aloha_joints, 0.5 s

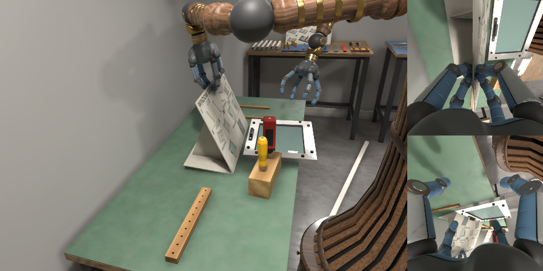R joints 93 100 -146 134 68 -14 -68, 349 -367 95, 26 46 -85, -31 87 38, 149, tips 0 -84 179, 85 0 179, 0 84 179, -84 0 179. L joints 20 84 -90 80 93 -95 105, 701 14 263, -20 0 -98, -70 -70 14, 5, tips 0 14 177, 11 0 178, 1 -10 177, -12 2 177. Torso joints 467. Base. Camera 442 1147 653, 23 -86 -46, -97 -23 -6
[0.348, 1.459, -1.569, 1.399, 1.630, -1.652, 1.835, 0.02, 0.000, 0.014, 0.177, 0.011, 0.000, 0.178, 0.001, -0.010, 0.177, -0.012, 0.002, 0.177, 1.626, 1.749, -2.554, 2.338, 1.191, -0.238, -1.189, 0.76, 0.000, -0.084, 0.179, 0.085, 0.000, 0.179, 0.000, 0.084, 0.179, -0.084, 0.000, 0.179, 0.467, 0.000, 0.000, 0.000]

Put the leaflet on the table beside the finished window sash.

[0.314, 1.449, -1.579, 1.306, 1.612, -1.636, 1.773, 0.00, 0.002, 0.004, 0.171, -0.007, 0.005, 0.167, 0.003, 0.012, 0.161, -0.004, -0.007, 0.172, 1.627, 1.749, -2.553, 2.339, 1.190, -0.238, -1.189, 0.76, 0.000, -0.084, 0.179, 0.085, 0.000, 0.179, 0.000, 0.085, 0.179, -0.084, 0.000, 0.179, 0.466, 0.000, 0.000, 0.000]
